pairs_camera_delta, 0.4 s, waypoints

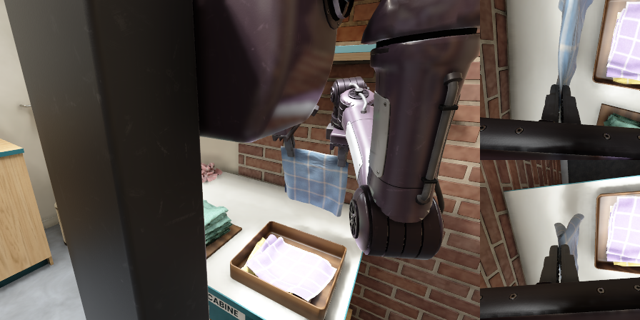R 296 5 706, 17 80 57, -52 57 -64, 3. L 166 -26 786, 26 82 52, -52 57 -63, 3. Base. Camera 530, 1 -95 -32

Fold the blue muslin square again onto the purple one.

R: position x=+1 y=+1 z=-1 rotation rx=+0.0 ry=+0.1 rz=+0.1 grip=+1 | L: position x=+0 y=+0 z=+0 rotation rx=+0.1 ry=+0.0 rz=+0.1 grip=+1 | base forward=+0 left=+0 turn_left=+0.0
